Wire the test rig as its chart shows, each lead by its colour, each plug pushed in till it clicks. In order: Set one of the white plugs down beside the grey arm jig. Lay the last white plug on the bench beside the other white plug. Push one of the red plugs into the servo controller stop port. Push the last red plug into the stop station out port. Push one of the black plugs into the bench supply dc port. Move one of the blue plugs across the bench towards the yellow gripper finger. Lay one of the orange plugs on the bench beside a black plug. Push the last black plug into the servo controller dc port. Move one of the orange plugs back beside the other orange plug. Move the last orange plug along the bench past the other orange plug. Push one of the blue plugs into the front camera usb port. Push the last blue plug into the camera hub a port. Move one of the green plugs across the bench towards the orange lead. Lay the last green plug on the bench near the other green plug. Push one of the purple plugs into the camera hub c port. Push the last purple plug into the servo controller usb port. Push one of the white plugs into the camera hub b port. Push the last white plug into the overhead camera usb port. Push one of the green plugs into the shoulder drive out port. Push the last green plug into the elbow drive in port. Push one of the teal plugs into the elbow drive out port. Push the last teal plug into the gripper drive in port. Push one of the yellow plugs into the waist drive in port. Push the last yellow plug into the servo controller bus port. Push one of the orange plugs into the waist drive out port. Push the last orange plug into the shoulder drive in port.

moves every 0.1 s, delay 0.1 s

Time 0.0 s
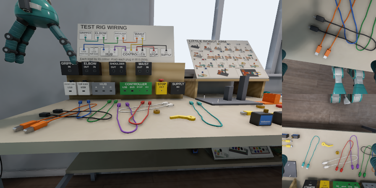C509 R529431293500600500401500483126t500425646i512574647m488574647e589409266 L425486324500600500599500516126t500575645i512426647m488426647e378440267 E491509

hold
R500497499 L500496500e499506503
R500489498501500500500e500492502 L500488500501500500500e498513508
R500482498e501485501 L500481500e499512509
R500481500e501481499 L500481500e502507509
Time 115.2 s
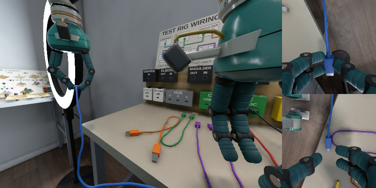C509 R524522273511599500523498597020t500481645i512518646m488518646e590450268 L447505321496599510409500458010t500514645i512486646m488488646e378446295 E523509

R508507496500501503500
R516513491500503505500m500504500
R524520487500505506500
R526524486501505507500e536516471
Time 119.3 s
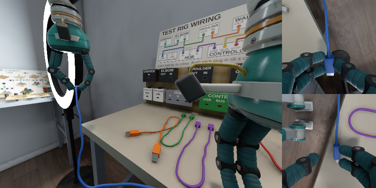C509 R523531270500600500530500595030t500476645i512523647m488523646e596460266 L447505321496599510409500458010t500515645i512487646m488488646e378446295 E523509

R500502499506498496500
R499503499509497494500i500495500e484492510
R499503499511497492500t500505500i500495500m500495500
R499503499511496491500t500502499i500497499m500498499
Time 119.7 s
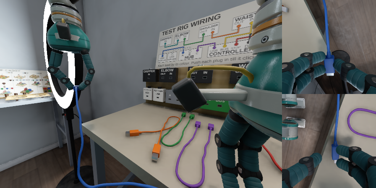C509 R523532270507599510526488596021t500481645i512518647m488518646e593458269 L448505321496599510409500458010t500515645i512487646m488488646e378446295 E523509

R498504499511496492500t500511496i500491497m500491497e472491514
R495504498508496495500t500503499i500497499m500497499e463460508 Le500499500
R497503498504497497500t500511496i500491497m500492497e452426497
R500502500503499498500t500497503i500502502m500502502e440415485
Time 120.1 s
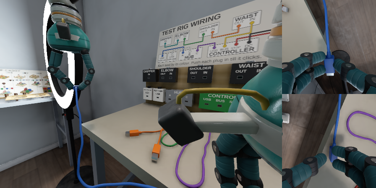C509 R522534269516596525518473594008t500488643i512512645m488512645e579449274 L448505321496599510409500458010t500515645i512487646m488488646e377446295 E523509

R499502499503499498500t500503500i500498500m500498500e426422476
R502500500503500498500t500494503i500505502m500504502e414432464
R506501502503501497500i500503501e425455465
R504503501503500497500e448482479
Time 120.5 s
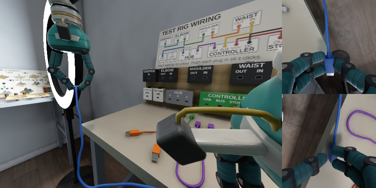C509 R523535270519593530517467593008t500488644i512512646m488512646e547416264 L447505321496599510409500458010t500515645i512487646m488488646e378446295 E523509

R501506501502499498500e474500496
R501507502e495507506
R501506503e508509509
R502506505498500501500e514507509
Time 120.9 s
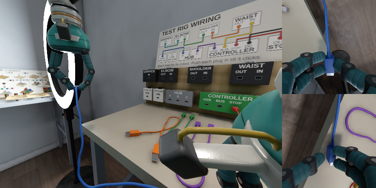C509 R523536270521592533515464592012t500485645i512513645m488514646e533412260 L447505321496599510409500458010t500515645i512487646m488488646e378446295 E523509

R502505506497500501500i500502502e516507509
R502506505496500501500i500504503e516508509
R501506504496500501500i500505504e516508509
R501505502496500500500i500502503e515508508
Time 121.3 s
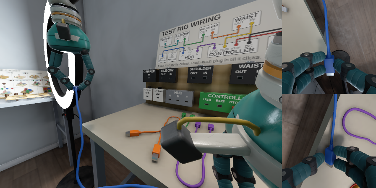C509 R524537272520593530516467593014t500485645i512517647m488514646e540413262 L447505321496599510409500458010t500515645i512487646m488488646e378446295 E523509

R501501502497500500500e515505505 Lt500481491m500515493
R501501502497500501500i500499501m500500501e515505504
R501501502497500501500i500498500e516505504
R500501502497500501500t500499500e515506504
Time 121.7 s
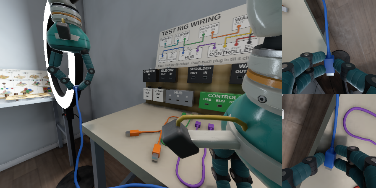C509 R524538273519595525516472594014t500485645i512517649m488515647e546416265 L448505321496599510409500458010t500514645i512486646m488488646e378446295 E523509

R500501502497500501500i500497499m500499500e514506504
R500501502497500501500t500499501i500497499e514506504
R500501502497500501500t500499501i500496498e514507504
R501502501497500501500e515508504
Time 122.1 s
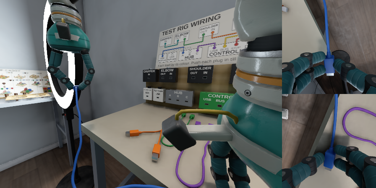C509 R524538273518596521517476596014t500484645i512516648m488515647e552418266 L447505321496599510409500458010t500514645i512486646m488488646e378446295 E523509

R501502502497500501500i500497498e514508504
R501502502497500501500m500499499e515509504
R501502502498500501500i500497498e514509504
R501502502498500501500e513509503
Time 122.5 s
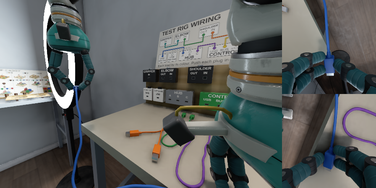C509 R525538274516597516517481597013t500484646i512514647m488515647e559421267 L447505321496599510409500458010t500514645i512486646m488488646e378446295 E523509

R501502502497500501500e513510503
R501502502497500501500m500499500e513510503
R501502502498500500500e510508503
R501502502498500500500e507506502
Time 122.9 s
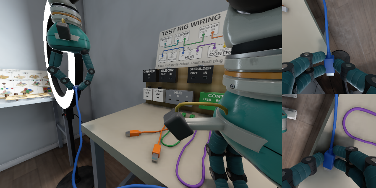C509 R525538274515598512517485597013t500484646i512514646m488514646e564424268 L448505321496599510409500458010t500514645i512486646m488488646e378446295 E523509

R501502502497500501500i500499500e505505501
R501502502497500501500
R501502502498500501500
R501502502498500501500t500501500
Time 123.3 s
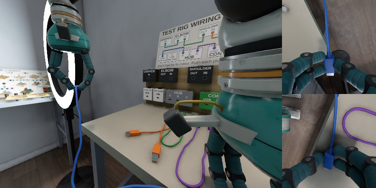C509 R525538275513599508518490598014t500483646i512514646m488514647e567425268 L447505321496599510409500458010t500514645i512486646m488488646e378446295 E523509

R501503502497500501500
R501503502497500500500t500502500
R501502503498500500500
R501502503498500501500
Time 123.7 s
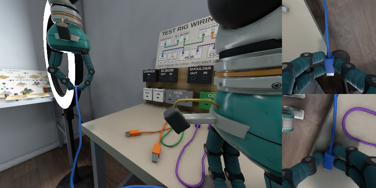C509 R525538275512599504518494598014t500483646i512514646m488514647e569427268 L447505321496599510409500458010t500514645i512486646m488488646e378446295 E523509

R501503503498500501500t500503499m500501500
R502503505498499501500m500501500
R502503505498500500500i500500501m500501500
Rm500499500
